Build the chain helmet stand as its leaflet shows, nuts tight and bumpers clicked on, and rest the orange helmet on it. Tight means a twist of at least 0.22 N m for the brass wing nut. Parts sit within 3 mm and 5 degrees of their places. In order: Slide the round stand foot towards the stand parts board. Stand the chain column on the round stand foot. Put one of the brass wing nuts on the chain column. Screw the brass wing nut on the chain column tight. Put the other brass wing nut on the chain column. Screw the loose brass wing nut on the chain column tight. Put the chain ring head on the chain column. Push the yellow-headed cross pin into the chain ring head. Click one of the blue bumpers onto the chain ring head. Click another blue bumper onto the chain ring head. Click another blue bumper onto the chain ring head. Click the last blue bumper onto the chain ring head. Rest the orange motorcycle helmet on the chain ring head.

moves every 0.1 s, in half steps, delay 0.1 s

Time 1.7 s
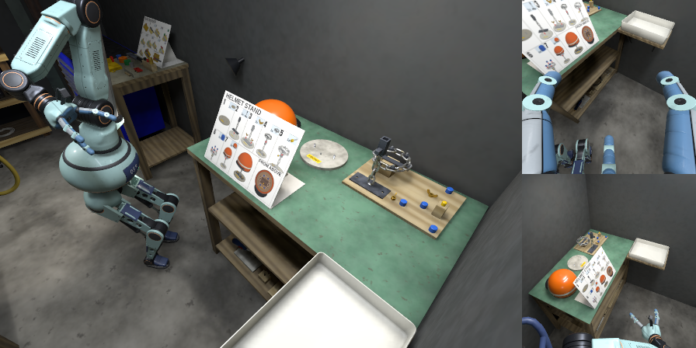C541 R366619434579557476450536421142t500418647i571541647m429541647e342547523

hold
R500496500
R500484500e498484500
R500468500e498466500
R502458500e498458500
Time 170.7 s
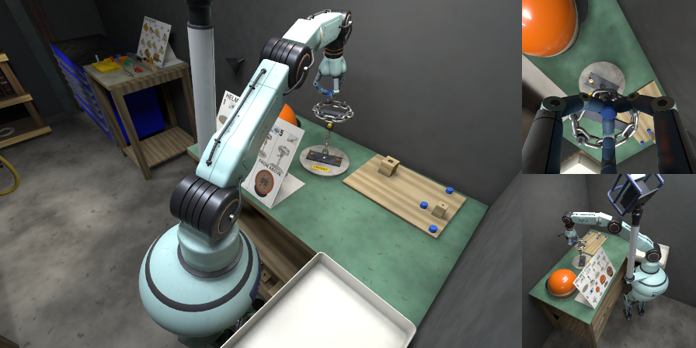C541 R564613495509599508591494460016t500484632i513507631m485508632e514557415

hold
hold
R499504502497500503500
R497506501495500507500
R497508501495500507500
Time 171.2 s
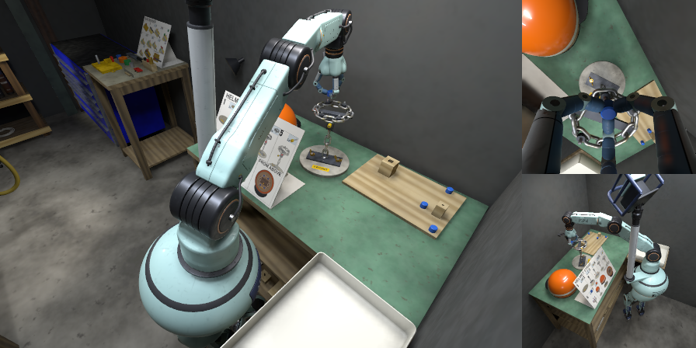C541 R564613495508599506592495460016t500484632i513507631m485508632e515560417

R497508501495500507500
R500508500495500507500
R500510500496500505500
R500512500
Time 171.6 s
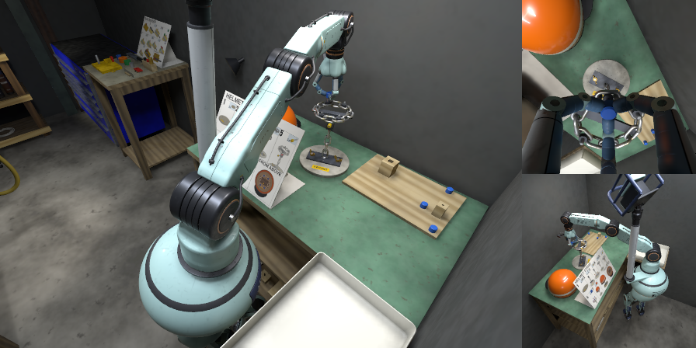C541 R563615495503600503592498460016t500484632i513507631m485508632e517567420

R498512499
R498514499
R500514500
R502514501
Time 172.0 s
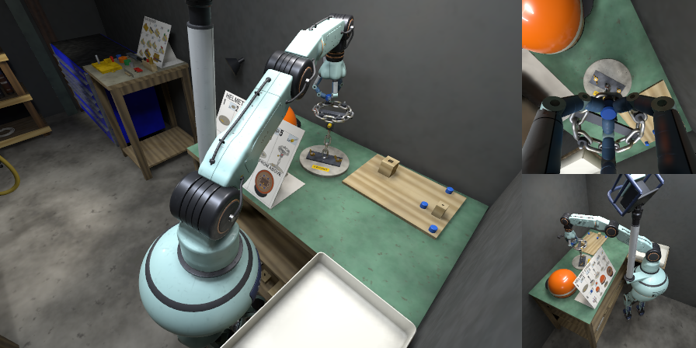C541 R563618495503600502592498460016t500484632i513507631m485508632e517566420

R500516500
R500516500t500516488i482491488
R500516500
R502516501
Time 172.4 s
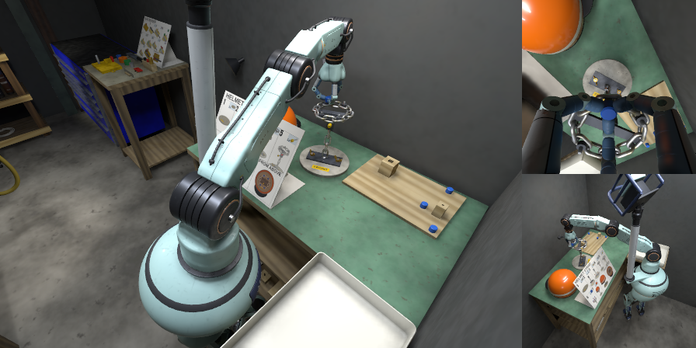C541 R563619495503600503592498460016t500484631i513507631m485508631e517565419

hold
hold
R502516501
R502518501
hold
Ri480489483m522488482
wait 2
